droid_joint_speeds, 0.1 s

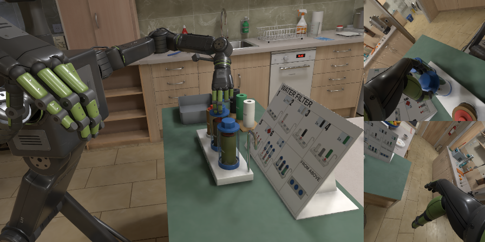R joints 38 111 7 117 112 -87 27, 309 -382 463, 0 0 -100, 100 0 0, 96, tips 15 -12 123, 21 106 124, 4 106 125, -13 107 122, -28 104 102. L joints 103 60 -107 87 132 -70 -72, 472 272 216, 1 -1 -100, -1 100 -1, 58, tips 15 -10 124, 24 -84 125, 6 -83 125, -10 -41 66, -21 -39 60. Torso joints 441. Base. Camera 543 -652 595, -21 88 -42, 98 19 -9

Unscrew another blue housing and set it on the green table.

[0.02, -0.01, -0.01, 0.01, -0.01, 0.00, 0.01, 0.00, 0.000, 0.000, 0.000, 0.000, 0.000, 0.000, 0.000, 0.000, 0.000, 0.000, 0.000, 0.000, 0.000, 0.000, 0.000, -0.18, -0.69, 0.10, -0.84, 0.08, -1.32, -1.76, 0.39, 0.000, 0.000, 0.000, 0.000, 0.000, 0.000, 0.000, 0.000, 0.000, 0.000, 0.000, 0.000, 0.000, 0.000, 0.000, 0.003, 0.000, 0.000, 0.00]
